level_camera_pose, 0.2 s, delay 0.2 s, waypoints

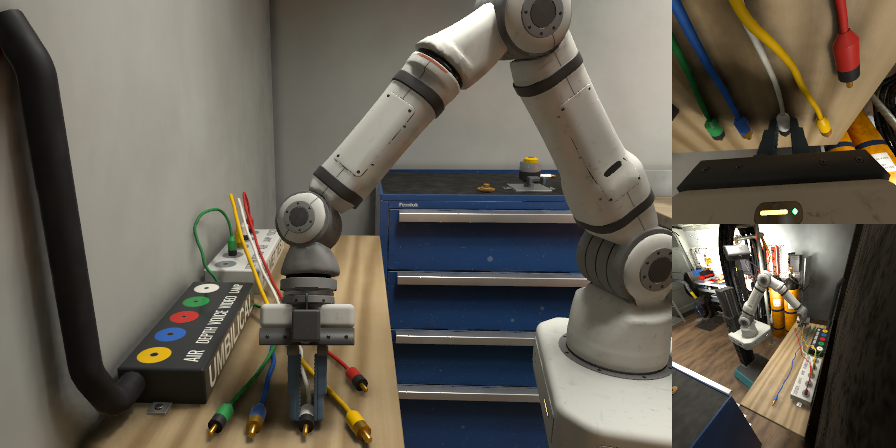R -35 362 534, -1 89 -45, 100 0 -1, 16. Camera 379, 0 25 97, 100 0 0
R491590384499589455600500499016

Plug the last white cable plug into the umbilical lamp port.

R491589384499589455600500498000
